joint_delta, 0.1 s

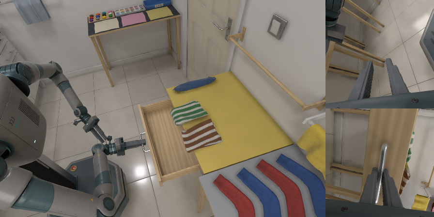R joints 34 18 -99 104 -46 -93 9, 541 -15 683, 98 0 -21, 21 0 98, 12. L joints -1 61 -72 115 67 9 -94, 281 152 595, 40 -79 -46, -74 1 -67, 30. Torso joints 647. Base. Camera 582 -583 1641, 12 63 -77, 95 -29 -9

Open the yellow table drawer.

R494503496508492494497488 L499500501500501499499500 B500500500
